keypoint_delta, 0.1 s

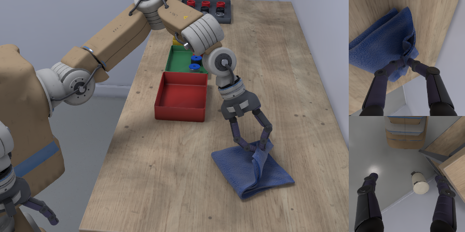R -301 635 487, 0 100 0, 78 0 63, 126, tips 0 -74 146, 0 74 147. L 206 630 754, 45 85 -28, 87 -49 -10, 0, tips 0 7 145, 0 -10 146. Camera 1603, 0 58 81, 100 0 0

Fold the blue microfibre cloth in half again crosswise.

R500500500500500500500500500 L480474488493508512500503508t500469479i500543468
